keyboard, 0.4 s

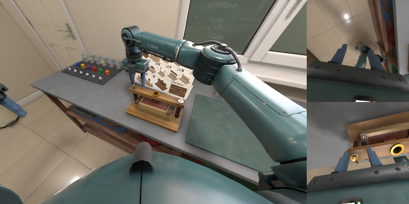R -80 314 440, 0 100 -1, 93 0 -37, 49. L -452 259 183, 1 100 0, 87 0 50, 60. Base. Camera 477, 0 72 69, 100 0 0

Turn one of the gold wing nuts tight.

R> d24 f1 s6 x1
